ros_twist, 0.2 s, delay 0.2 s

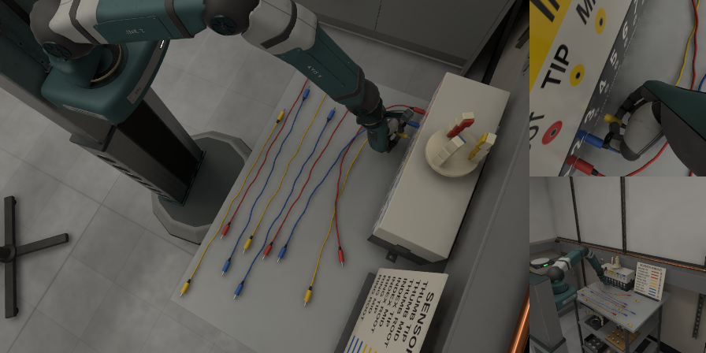R 734 153 37, 55 59 -59, -9 -66 -75, 2, tips 19 34 106, 19 56 108, 7 46 62. Base. Camera 642 -305 945, -22 25 -94, 94 33 -13

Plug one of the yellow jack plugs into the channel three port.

twist: {linear: {x: 0.016, y: -0.007, z: 0.009}, angular: {x: 0.17, y: -0.24, z: -0.22}}
gripper: {position: 0.000}
thumb: {thumb_x: 0.000, thumb_y: 0.000, thumb_z: 0.000}
index: {index_x: 0.000, index_y: 0.000, index_z: 0.000}
middle: {middle_x: 0.000, middle_y: 0.000, middle_z: 0.000}
cmd_vel: {linear: {x: 0.000, y: 0.000}, angular: {z: 0.00}}
